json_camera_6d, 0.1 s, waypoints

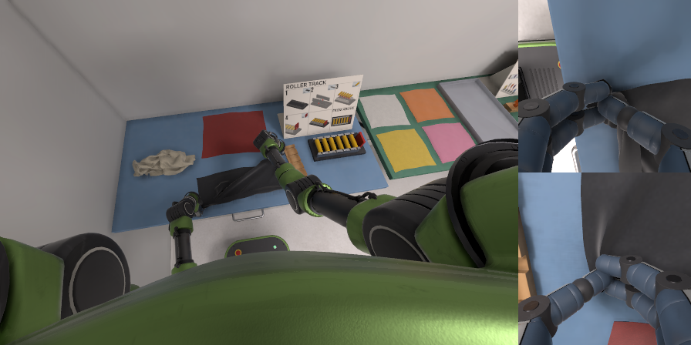R 86 -74 1062, 0 40 92, -92 36 -16, 0, tips 0 -3 141, 12 2 143, -12 5 144. L -292 177 948, 0 41 91, -1 -91 41, 0, tips 0 3 140, 12 -5 144, -12 -5 143. Base. Head -9 66. Camera 1764, 0 -41 -91
{"right": {"position": [0.086, -0.074, 1.062], "rotation": [0.396, 0.840, -0.371, -0.918, 0.363, -0.159], "gripper": 0.000, "thumb": [0.000, -0.003, 0.141], "index": [0.012, 0.002, 0.143], "middle": [-0.012, 0.005, 0.144]}, "left": {"position": [-0.292, 0.177, 0.948], "rotation": [-1.000, 0.003, -0.006, -0.005, -0.911, 0.412], "gripper": 0.000, "thumb": [0.000, 0.003, 0.140], "index": [0.012, -0.005, 0.144], "middle": [-0.012, -0.005, 0.143]}, "base": [0.000, 0.000, 0.000], "head": [-0.149, 1.149]}

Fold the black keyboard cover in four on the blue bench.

{"right": {"position": [0.087, -0.075, 1.062], "rotation": [0.397, 0.840, -0.370, -0.918, 0.363, -0.159], "gripper": 0.000, "thumb": [0.000, -0.002, 0.141], "index": [0.012, 0.004, 0.144], "middle": [-0.012, 0.003, 0.143]}, "left": {"position": [-0.292, 0.178, 0.948], "rotation": [-1.000, 0.011, -0.009, -0.014, -0.914, 0.405], "gripper": 0.000, "thumb": [0.000, -0.009, 0.136], "index": [0.012, 0.005, 0.140], "middle": [-0.012, 0.004, 0.139]}, "base": [0.000, 0.000, 0.000], "head": [-0.141, 1.146]}
